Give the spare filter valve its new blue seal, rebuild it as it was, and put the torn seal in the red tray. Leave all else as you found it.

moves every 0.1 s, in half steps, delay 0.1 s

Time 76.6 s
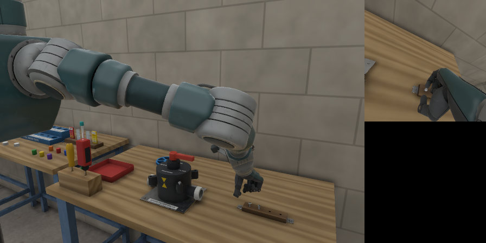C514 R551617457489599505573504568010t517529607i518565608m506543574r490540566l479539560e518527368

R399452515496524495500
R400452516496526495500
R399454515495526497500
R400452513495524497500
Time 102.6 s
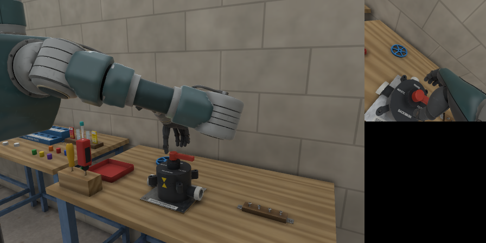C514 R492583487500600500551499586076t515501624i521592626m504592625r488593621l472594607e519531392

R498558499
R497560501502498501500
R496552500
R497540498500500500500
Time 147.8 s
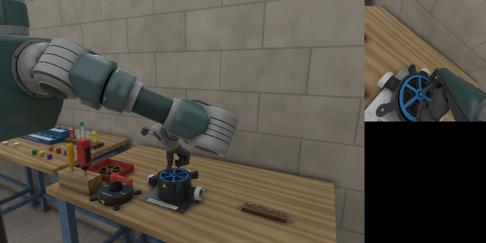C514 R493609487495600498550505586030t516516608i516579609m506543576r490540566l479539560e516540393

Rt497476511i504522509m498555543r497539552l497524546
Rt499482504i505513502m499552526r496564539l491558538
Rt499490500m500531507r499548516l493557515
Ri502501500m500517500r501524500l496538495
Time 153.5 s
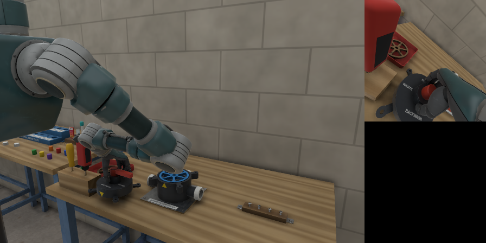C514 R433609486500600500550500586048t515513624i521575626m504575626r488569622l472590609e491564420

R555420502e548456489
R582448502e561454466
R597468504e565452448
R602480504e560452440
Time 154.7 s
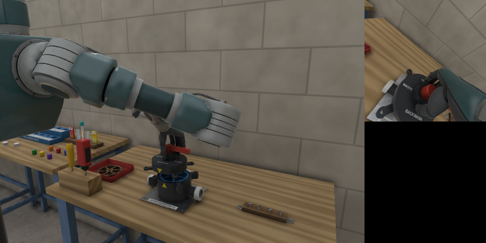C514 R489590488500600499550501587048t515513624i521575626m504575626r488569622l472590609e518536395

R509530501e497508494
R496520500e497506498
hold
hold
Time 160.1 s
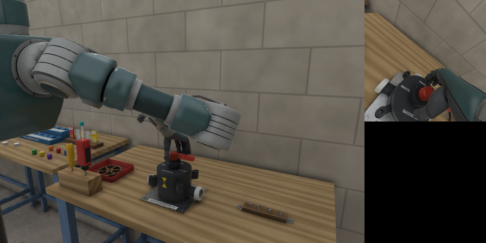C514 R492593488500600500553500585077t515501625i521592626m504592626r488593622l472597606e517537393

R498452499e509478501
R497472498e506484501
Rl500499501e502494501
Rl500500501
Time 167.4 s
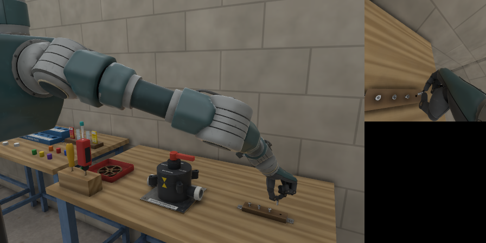C514 R582617448508599486587500549000t518535607i519555609m506544567r490541560l478540555e519532378

R423474580e501506538
R422474577e501506542
R425474577e499510546
R423476575e495514548
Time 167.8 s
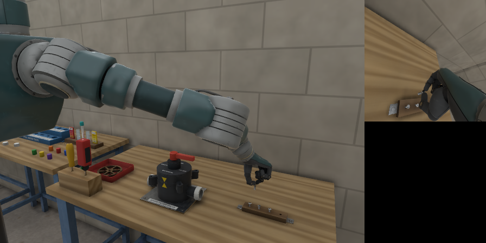C514 R566612465508599486587499549000t518535607i519555609m506544567r490541560l478540555e519533385

R420474573e493514552
R417472570e491512551
R414474563e490512552
R410474558e488510551
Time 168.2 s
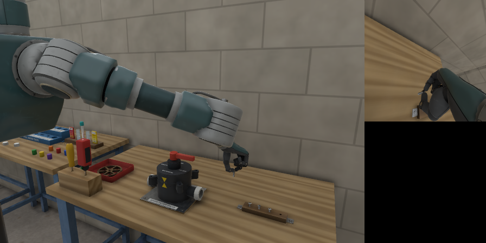C514 R550606481508599486587500549000t518535607i519555609m506544567r490541560l478540555e518535395

R406474554500502500500e487510550
R401474546e484512551
R400474541e482512550
R399474538e481512549
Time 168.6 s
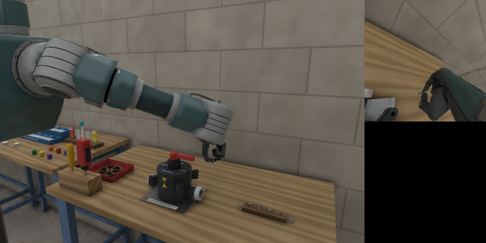C514 R530601493508599486588499548000t518535607i519555609m506544567r490541560l478540555e515538406

R398476535e479512552
R396476534e474510556
R396474534e470510559
R397474533e465510560
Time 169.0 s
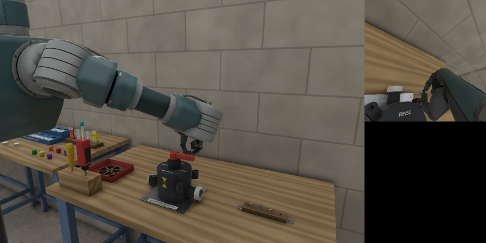C514 R509596501508599486588499548000t518535607i519555609m506544567r490541560l478540555e510540417

R403482531e463510559
R429510523
R456540511
R480550502
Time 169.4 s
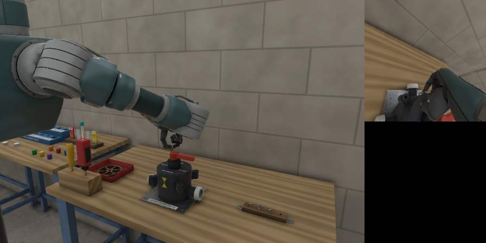C514 R490594508508599486588499548000t518535607i519555609m506544567r490541560l478540555e503543429

R493542500
R497522501
hold
hold
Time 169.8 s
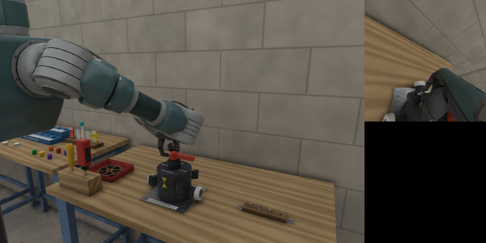C514 R488602509508599486588500548000t518535607i519555609m506544567r490541560l478540555e500547430

R497498498
R497500498
R497504498504502498500
R497506498506500497500
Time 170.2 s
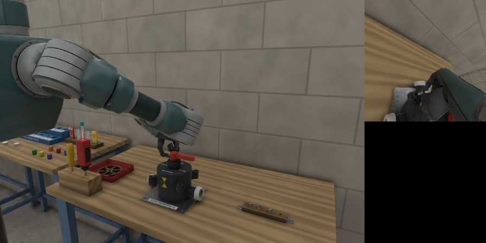C514 R487603509508599486588499548000t518535607i519555609m506544567r490541560l478540555e500547430

R495506497509500496500
R496506495509500496500
R496508495508500495500
R498508496506500497500
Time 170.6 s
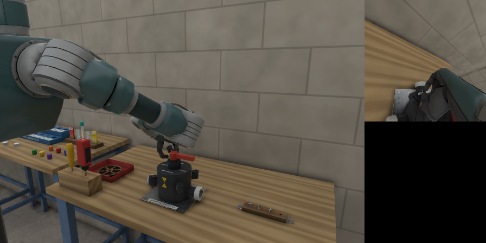C514 R487604509511599493588494547000t518535607i519555609m506544567r490541560l478540555e500548428

R499508497
R502508497
R501508498
R498508499
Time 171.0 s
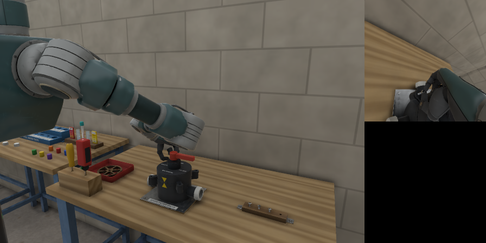C514 R488606508512599495588492547000t518535607i519555609m506544567r490541560l478540555e500550426

hold
hold
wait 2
R497500498
R497504498
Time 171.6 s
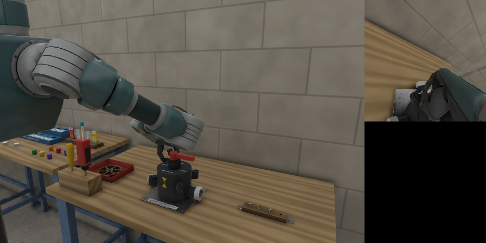C514 R488607508512599495588492547000t518535607i519555609m506544567r490541560l478540555e500550426

R498508499
R496510500
R496508500
R496504500
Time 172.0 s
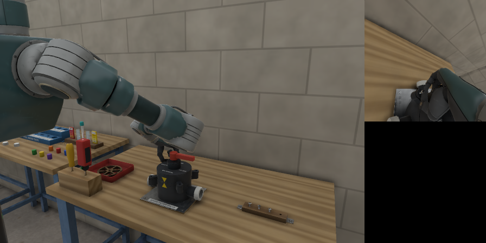C514 R488609508512599495588492547000t518535607i519555609m506544567r490541560l478540555e500551426

hold
hold
Rt499502499i500498498
Rt500501500i500499500
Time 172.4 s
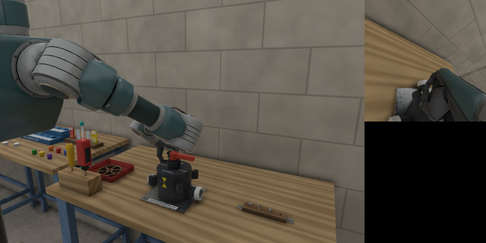C514 R487609508512599495588492547000t518535607i519555609m506544567r490541560l478540555e499551426

Rt500499500i500501500
Rt501498500i500502500
Rt500497500i500503500
Rt500494501i499508500m500500502r500500502l500500502
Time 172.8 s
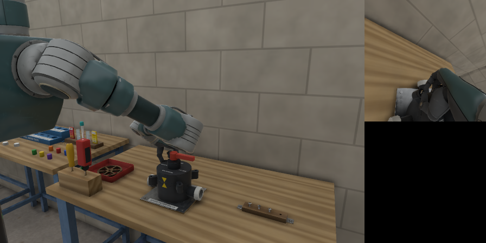C514 R487609508512599495588492547000t518534607i519556608m506544568r490541560l478540555e499551426

Rt500494501i499508499m500499503r500499503
Rt500497499m500500505r500499503
Rt500500499m500500504r500500502l500500502
Rm500501503r500500502
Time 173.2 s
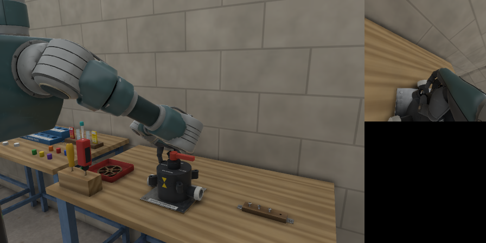C514 R487609508512599495588492547010t518529607i518564608m506543571r490540563l478540557e499551426

Rr500500502
R498488499m500500501l501499502e504490505
R498474499e509484505
R498458499l501499501
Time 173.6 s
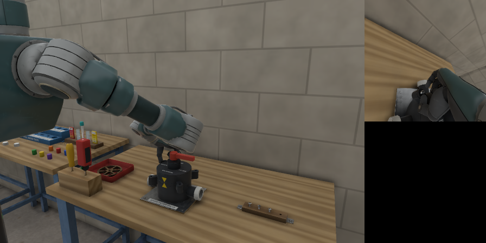C514 R487609508512599495588492547010t518529606i518565608m506544574r490540566l478540559e500550426

R502450497
R535460488500504500500
R569480478502506501500
R593498469502506504500e541478445
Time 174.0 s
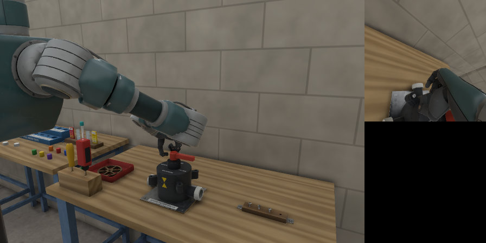C514 R490600507512599495588492546010t518529606i518565608m506543574r490540566l479539560e503547425

R599510465502506504500e539478442
R602516465501506503500
R602516465501506503500
R601516462503506502500
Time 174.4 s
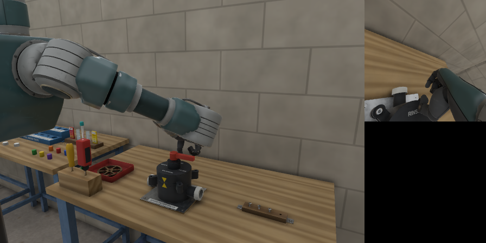C514 R512601500509600496591494542010t518529606i518565608m506543574r490540566l479539560e511543413

R600518457503508502500e521484448
R597516450502508504500e520480449
R592514445502506504500e518482450
R588516438502506501500e514486445
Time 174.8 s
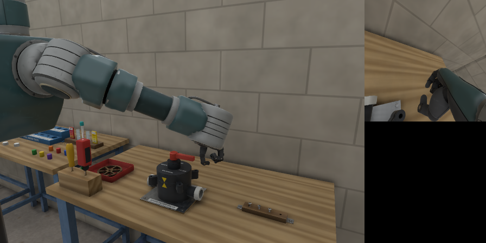C514 R534605491506600497593496537010t518529606i518565608m506543574r490540566l479539560e515539402

R583516433502508501500e511486446
R580516427502508504500e510484448
R576516422502506504500e509482445
R573516420502506501500e505482447
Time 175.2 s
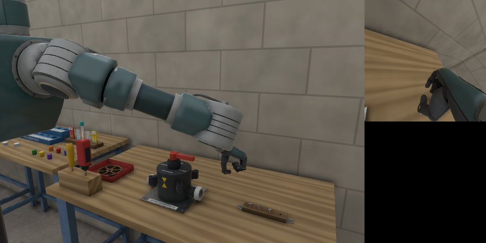C514 R552609477503600498595497532010t518529606i518565608m506543574r490540566l479539560e518536390

R571514419502508501500
R569514418502508504500
R567516421502506504500
R556524433502506501500
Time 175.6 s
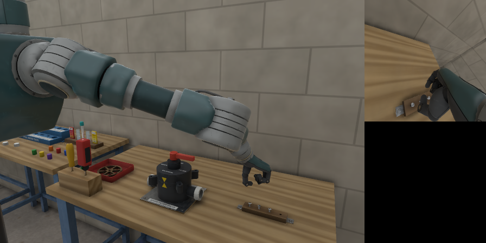C514 R568612459501600499596499527010t518529606i518565608m506543574r490540566l479539560e519532379

R538532451502504501500
R517538475
R504536493
R497524501
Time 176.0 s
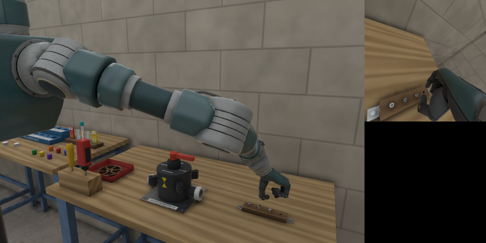C514 R578619448500600500597500525010t518529606i518565608m506543574r490540566l479539560e518533376

hold
hold
hold
hold
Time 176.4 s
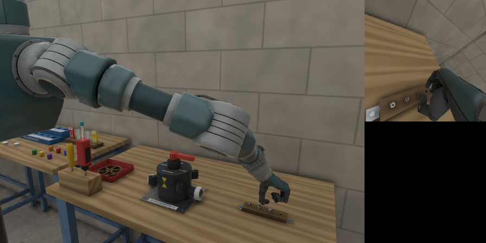C514 R578623448500600500597500525010t518529606i518565608m506543574r490540566l479539560e518534377

R496514500
R494528499
R494530499
R497522498
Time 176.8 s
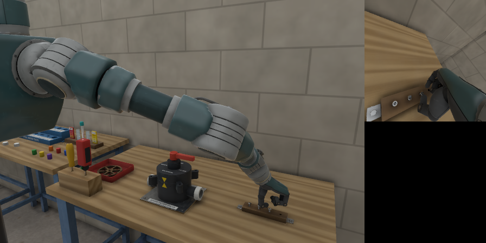C514 R577627448500600500597500525010t518529606i518565608m506543574r490540566l479539560e517536378

R496512500
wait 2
Rt500503500i500497500
Rt499505500i500495500
hold
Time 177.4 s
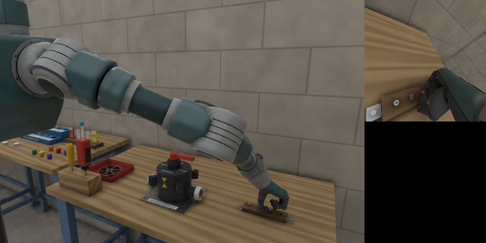C514 R577629448500600500597500525009t518530606i518564608m506543574r490540566l479539560e517538379

Rt500503500i501495500
Ri500495500
Rt500501500i500495500
Rt500502500i501495500
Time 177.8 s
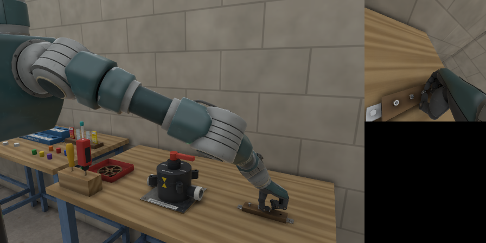C514 R577629448500600500597500525001t518535606i518558608m506543574r490540566l479539560e517538379

Rt500499499i500499499
Rt501501498i501498498m500500498r500500498l500500498
Rm500500497r500500497
Rt500503499i500497499m500500497l500500497
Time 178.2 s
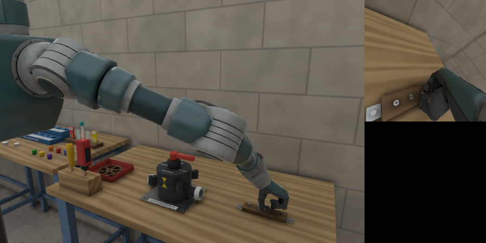C514 R577629448500600500597500525000t518534606i519555607m506543574r490540565l479539559e517538379

Rm500500497r500500497
Rm500500497r500500497l501500498
R498496499m500500497l501501498
R498490499m500500497r500501498l500501498
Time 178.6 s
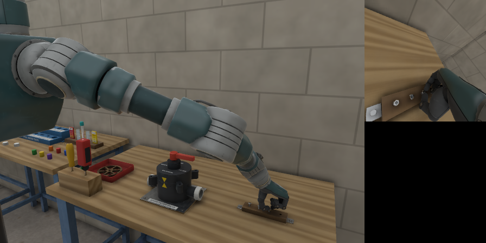C514 R577629448500600500597500525000t518535606i519555607m507543569r490540561l479539556e517538379

R497484501
R496480500e507486500
R497476498m500501500r499501499
R496470500r499501500
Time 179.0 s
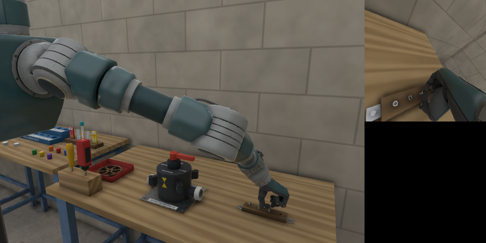C514 R577627448500600500597500525000t517535606i519555608m507543567r491541560l479540554e517536379

R490460501m500500501
R476452505r500500501
R443456510
R409466516
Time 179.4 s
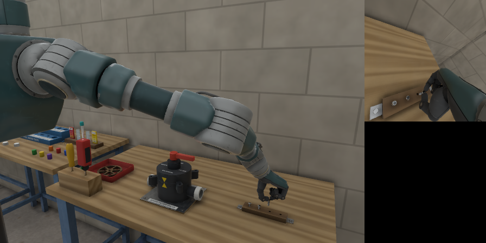C514 R575619449500600500597500525000t517535606i519555608m507544567r490541560l479540554e519532375

R392472518
R391472520
R392472522
R392474522e501502510
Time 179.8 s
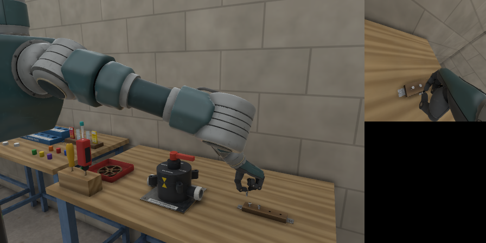C514 R555612453500600501597499525000t517535606i519555608m507544567r490541560l479540554e518530371

R390474521
R393472521t501503499
R393472521m500500499r500500499
R393472521
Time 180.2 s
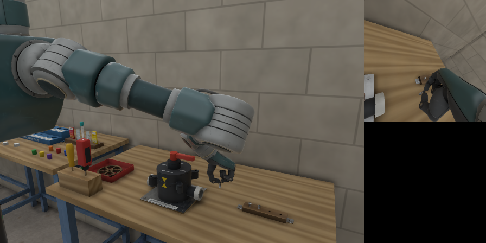C514 R532606458500600501597499525000t517535606i519555608m507544567r490541560l479540554e518531373

R393472521497500501500t500503499i501497499
R396474520e495526548
R406476519
R422484514
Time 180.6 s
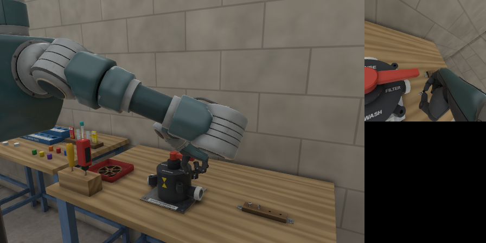C514 R510601462500600500597500524000t518535606i519555608m507544566r490541559l479540554e517537381

R451506508
R478524501
R494522499i500498499m500500501
hold
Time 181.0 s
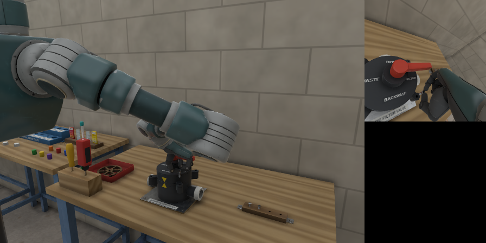C514 R499601465500600500597500524000t518535607i519555608m507544566r490541559l479540554e515542387

Rr500500501
Rl500500501
R497500501
R497510498
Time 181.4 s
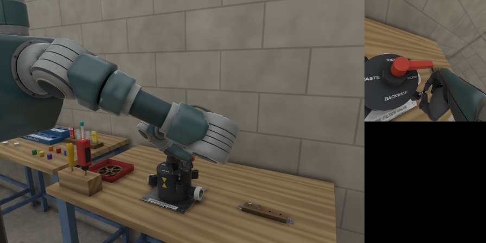C514 R499603465500600500597500524000t518535607i519555608m507544567r490541560l478540555e515543387

R494518494
R497518494
R500512496
R501510498
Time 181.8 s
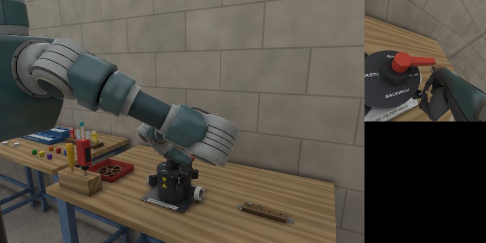C514 R499606464500600500597500525000t518535607i519555608m507544567r490541560l478540555e515544387

R498508499
hold
R497502498
hold
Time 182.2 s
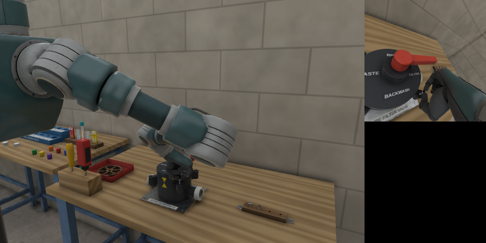C514 R499607464500600500597500525000t518535607i519555608m507544567r490541560l478540555e514544387

hold
R498498499
hold
R498504499
R498508499
R497510498
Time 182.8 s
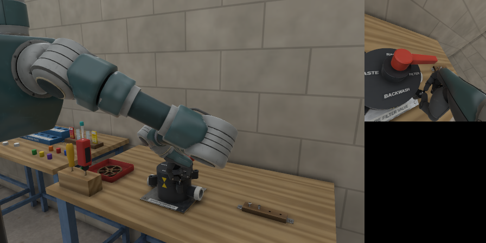C514 R499608464500600500597500525000t518535607i519555608m507544567r490541560l478540555e514544386

R496508500
hold
Ri500497499m500500501
hold
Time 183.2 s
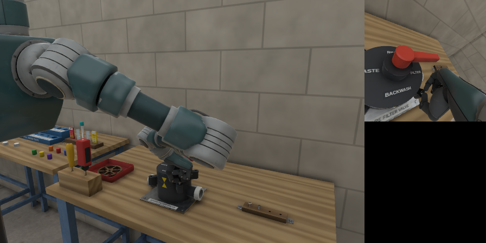C514 R499610464500600500597500525000t517535607i519555608m507544568r490541560l478540555e514545386

hold
R498500499t500501499i500499499
Rt501500500i501500500
Rt500499500i500501500
Rt500498500i500502500m500500499
Rt500497500i499503500
Rt500493501i499509500m500500503r500500502l500500502
Rt500496500m500500505l501499503
Rm500500505r500500502
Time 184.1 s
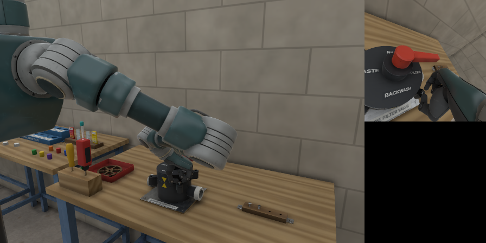C514 R499610464500600500597500525006t517531607i518559608m507543568r490541561l478540555e514545386

Rr500500502l501499502
Rt500501500m500500502r500500502l500500502
R497492501r500500502
R497482501
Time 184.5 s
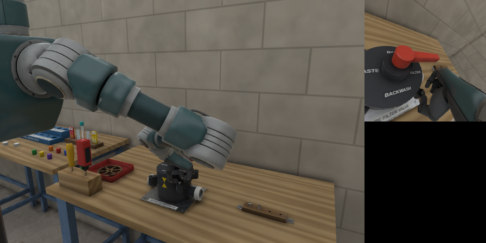C514 R499610464500600500597500525010t517529607i518565608m507543574r490541564l479539559e514545386

R498468499r500499501e510482499
R501456498r500499501e514474496
R524464495502492501500
R559490491502482501500
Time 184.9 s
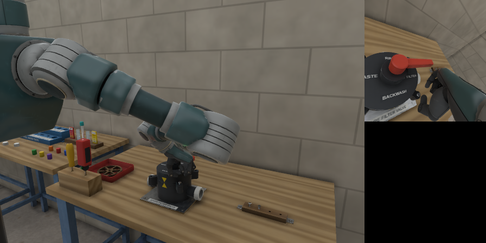C514 R500603464500600500597500525010t517530607i518565608m507543574r490540566l478539559e515542386

R589510487503476502500
R600516484505476503500
R601518485505474503500
R599518486504474500500
